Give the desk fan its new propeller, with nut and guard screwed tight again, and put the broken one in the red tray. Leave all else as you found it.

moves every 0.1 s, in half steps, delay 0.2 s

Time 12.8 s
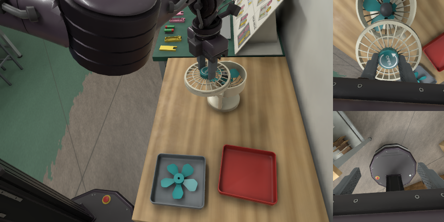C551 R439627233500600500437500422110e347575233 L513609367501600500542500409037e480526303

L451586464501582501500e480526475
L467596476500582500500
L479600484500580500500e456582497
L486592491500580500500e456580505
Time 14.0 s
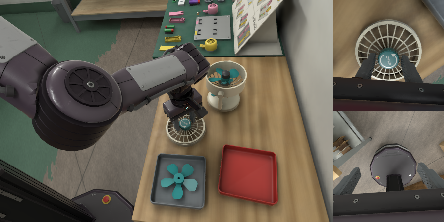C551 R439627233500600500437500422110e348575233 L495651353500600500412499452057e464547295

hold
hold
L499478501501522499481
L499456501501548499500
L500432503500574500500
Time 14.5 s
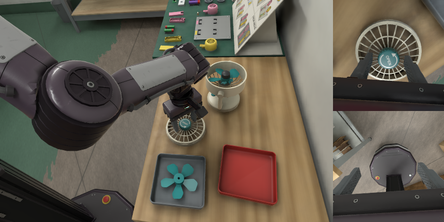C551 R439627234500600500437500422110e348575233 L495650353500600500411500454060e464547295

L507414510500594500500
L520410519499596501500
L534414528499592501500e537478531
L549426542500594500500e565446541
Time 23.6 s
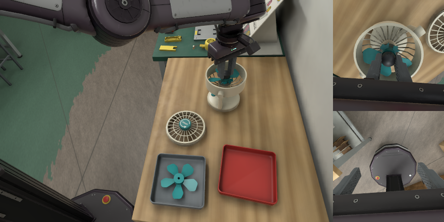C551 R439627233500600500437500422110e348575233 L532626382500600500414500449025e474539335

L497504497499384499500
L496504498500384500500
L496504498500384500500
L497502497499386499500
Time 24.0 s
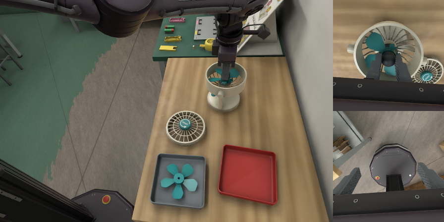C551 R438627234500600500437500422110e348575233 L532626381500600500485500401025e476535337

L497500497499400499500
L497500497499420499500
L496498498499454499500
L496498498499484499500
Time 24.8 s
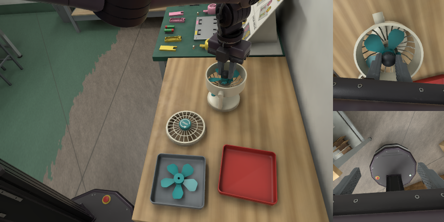C551 R439627234500600500437500422110e348575233 L532626381500600500578500437025e478531337

hold
hold
L496498498
L496498498500500500500
L496496498500520500500
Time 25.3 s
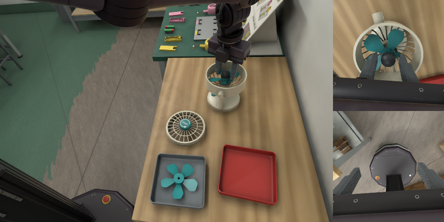C551 R439627234500600500437500422110e348575233 L532626381500600500578500437041e478531337

L496494498500558500500
L496494498500588500500
L494496497500606500500
L493498498500614500500
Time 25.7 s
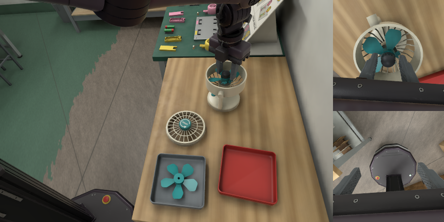C551 R439627234500600500437500422110e347575233 L532626381500600500563500422041e478531338

L494498500500614500500
L494496500500614497500
L496496498499616499500
L496498498500616500500
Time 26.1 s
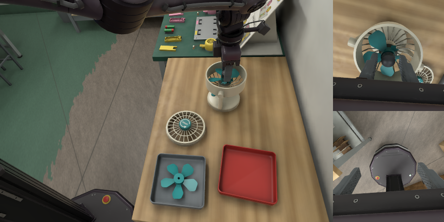C551 R439627233500600500437500422110e347575233 L532626381500600500483500401041e476534337

L496498498501616499500
L496498498501616499500
L494496500500616500500
L496496498500614500500
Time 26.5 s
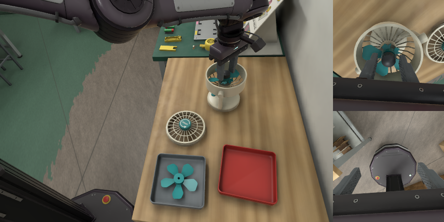C551 R439627234500600500437500422110e348575233 L532626381500600500412500452041e474538335

L496498498500614500500
L496498501500616500500
L496498498500616500500
L496498498499614499500
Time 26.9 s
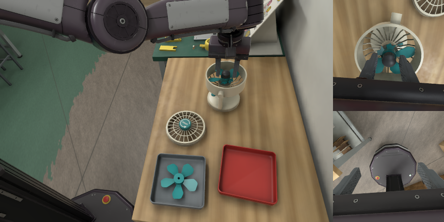C551 R439627233500600500437500422110e348575233 L532626381500600500408500538041e471544334

L497498500499614499500
L497496500501616499500
L494496500501616499500
L496498498500614500500
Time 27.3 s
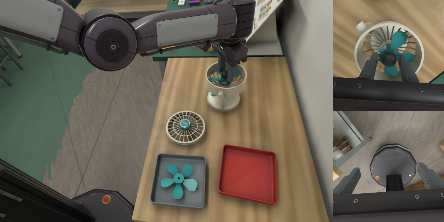C551 R439627233500600500437500422110e348575233 L532626381500600499472501596041e465551335

L497498500499614499500
L497498500499614499500
L497498500500614497500
L497498500500614497500
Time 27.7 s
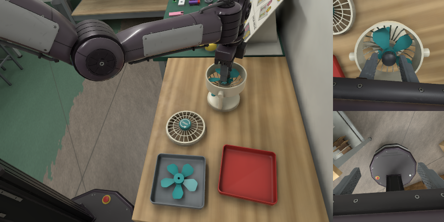C551 R439627233500600500437500422110e348575233 L532626381500600500558501581041e457558337

L497498500500614497500
L497498500499614499500
L499498499500614500500
L497496500501602499500
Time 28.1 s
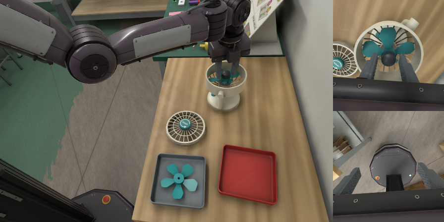C551 R439627233500600500437500422110e348575233 L532626381500600500600500506041e452560340

L497496500500580497500
L499496499499552499460
L496498498
L496498498500504500500
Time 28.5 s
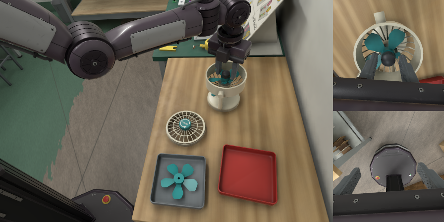C551 R439627234500600500437500422110e348575233 L532626381500600500576500435041e450560343

hold
hold
hold
L497500500500482500500
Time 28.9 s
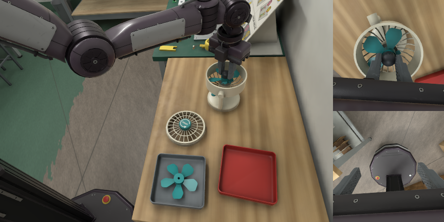C551 R439627234500600500437500422110e348575233 L532626381500600500569500427025e451560344

L497504500500450500500
L496506498500420500500
L497506497500398500500
L497506497499388501500e514498479
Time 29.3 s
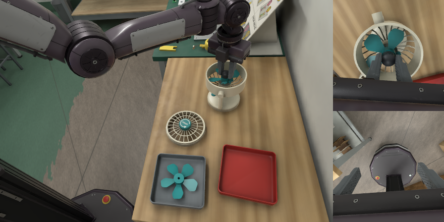C551 R438627233500600500437500422110e348575233 L532626381500600500581500441025e451560343

L496506498499384501500
L496506498500382500500
L496506498500384500500
L496506498499384501500
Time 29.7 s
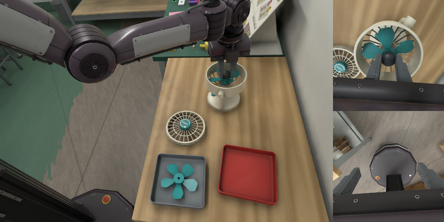C551 R438627233500600500437500422110e348575233 L532626381500600500598500519025e453560339

L496506498499382501500e534476487
L494506497499382501500
L494506497499384501500
L494506497499384501500
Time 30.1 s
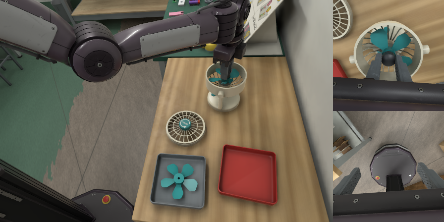C551 R438627233500600500437500422110e348575233 L532626381501600500546500589025e458557337

L494506497497382500500
L494506497497382500500
L494506497499384501500
L494506497499384501500
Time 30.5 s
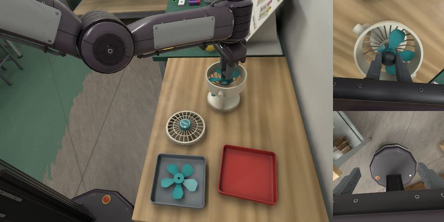C551 R438627233500600500437500422110e348575233 L532626382501600500460500592025e465551335

L494506497497382500500
L496506496497382500500
L496506496499384501500
L496506496500384500500
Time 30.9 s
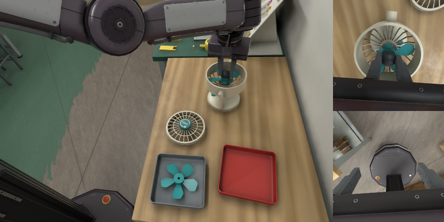C551 R438627233500600500437500422110e348575233 L532626382500600500403500526025e471543335

L496506496499384499500
L496506496497384500500
L496506496499384501500
L496506496500382500500
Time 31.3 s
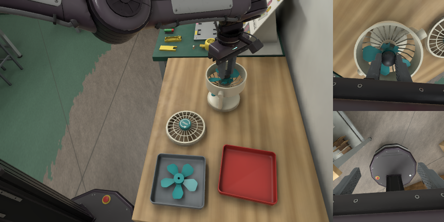C551 R438627233500600500437500422110e348575233 L532626382500600500419500441025e475538336

L497506497500382500500
L497504497499384499500
L497504497499384499500
L497502497499392501500
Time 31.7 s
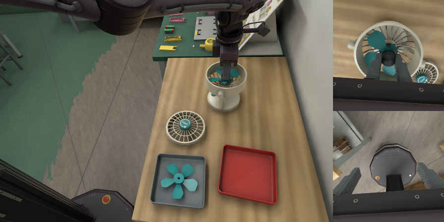C551 R438627233500600500437500422110e348575233 L532625382500600500496500400025e477533338

L497500497499408501500
L497500497499436499500
L497500497499470499500
hold
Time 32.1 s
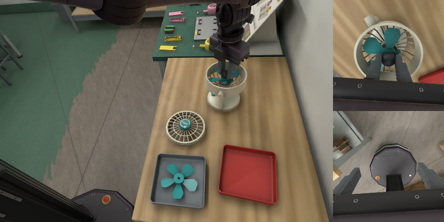C551 R439627233500600500437500422110e348575233 L532625381500600500569500427025e478531339

hold
L496498498500500500500
hold
hold
hold
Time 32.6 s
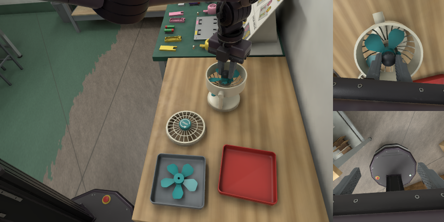C551 R439627234500600500437500422110e348575233 L532625381500600500578500437025e478530338

L496496498
hold
hold
hold
L496496498500500500516
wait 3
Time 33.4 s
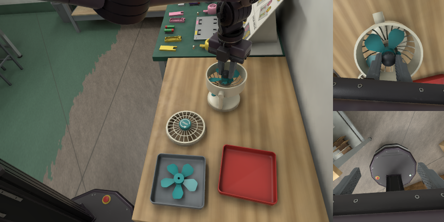C551 R439627233500600500437500422110e348575233 L532625381499600500578500437025e478530338

hold
L494498500500524497500
L494498500500562497500
L496498498500592500500
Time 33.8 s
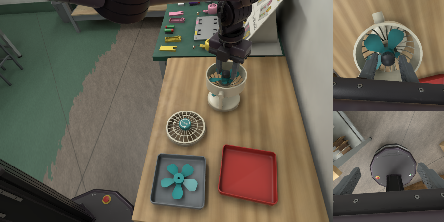C551 R439627233500600500437500422110e348575233 L532625381499600500578500437041e478530338

L496496498500608500500
L494496500500614500500
L494498497500614500500
L494498497501614499500
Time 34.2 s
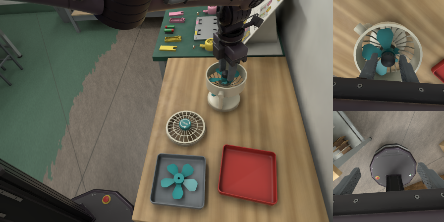C551 R439627233500600500437500422110e347575233 L533625381500600500525500403041e477532337

L496498498500616497500
L496496498500616500500
L494496500500616500500
L494498500500616500500
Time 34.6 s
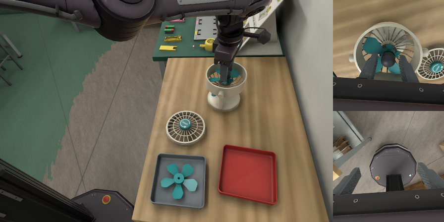C551 R439627233500600500437500422110e348575233 L532625381501600500440500420041e476536335

L497498500500616500500
L496498498500616500500
L496498498500614500500
L496498498499614499500
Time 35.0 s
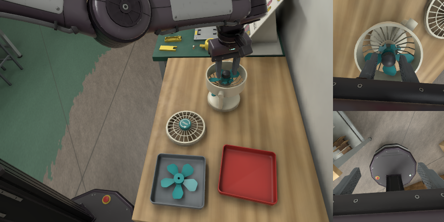C551 R439627234500600500437500422110e348575233 L532625381500600500400500497041e473541335

L494496500499616499500
L496496501501616499500
L497498500501614499500
L496498498500614500500
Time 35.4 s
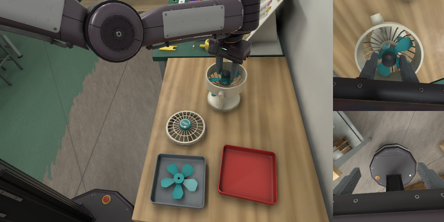C551 R439627233500600500437500422110e348575233 L532625381500600499435501576041e468547335

L497498500500616500500
L496498498499614499500
L497498500500614497500
L497498500500614497500
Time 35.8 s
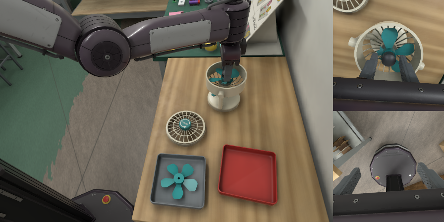C551 R439627233500600500437500422110e348575233 L532625381499600500519500598041e461555336

L497498500499614499500
L497496500501614499500
L497496500501614499500
L497498500499614499500
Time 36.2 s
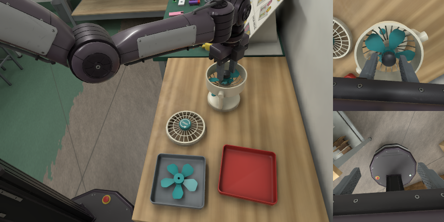C551 R439627233500600500437500422110e348575233 L532625381500600499588501547041e454559339

L497498500499614499500
L496498498499600499500
L497496500499580499460
L499496499500550497500
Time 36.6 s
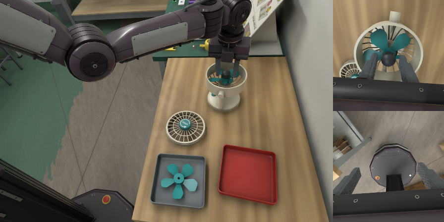C551 R439627234500600500437500422110e348575233 L532625381500600500592500461041e451560342

hold
L496498498500502500500
hold
hold
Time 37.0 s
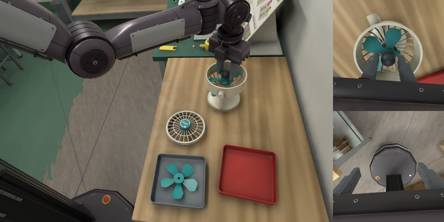C551 R439627234500600500437500422110e348575233 L532625381501600500569499427028e450560343

hold
L497500500500478500500
L497504500500448500500
L499506499500418500500
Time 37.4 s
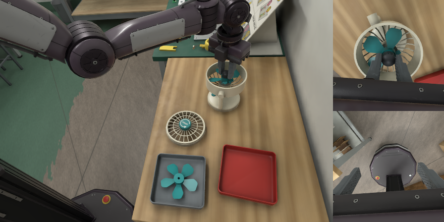C551 R439627234500600500437500422110e348575233 L532625381501600500571499429025e451560343

L497506500499396501500e512498481
L497506500499386501500
L496506498500384503500
L496506498499384501500
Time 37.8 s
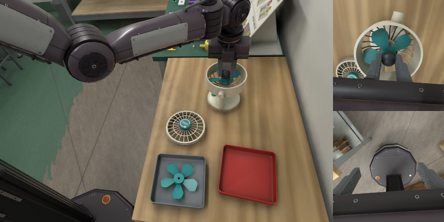C551 R438627233500600500437500422110e348575233 L532625381501600499599499488025e452560341

L496506498499384501500
L496506498499382501500
L496506498499382501500e536476489
L494506500499384501500
